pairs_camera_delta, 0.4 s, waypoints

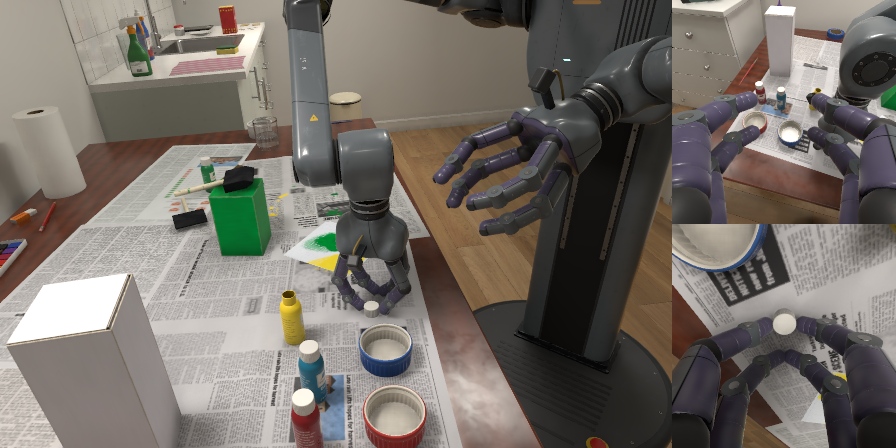R 69 124 813, 10 81 57, -94 -12 33, 23, tips 22 -20 176, 22 22 176, -22 8 177, -22 -7 177. L 167 -32 595, -81 58 2, -30 -44 85, 60, tips 22 40 176, 22 -39 176, -22 -39 176, -22 39 176. Camera 536, -7 -87 -49

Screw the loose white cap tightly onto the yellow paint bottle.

R: position x=+0 y=+0 z=+0 grip=-19 thumb thumb_x=+0 thumb_y=+22 thumb_z=-10 index index_x=+0 index_y=-31 index_z=-14 middle middle_x=+0 middle_y=-32 middle_z=-19 ring ring_x=+0 ring_y=+33 ring_z=-20 | L: grip=+1 thumb thumb_x=+0 thumb_y=+0 thumb_z=+0 index index_x=+0 index_y=+0 index_z=+0 middle middle_x=+0 middle_y=+0 middle_z=+0 ring ring_x=+0 ring_y=+0 ring_z=+0
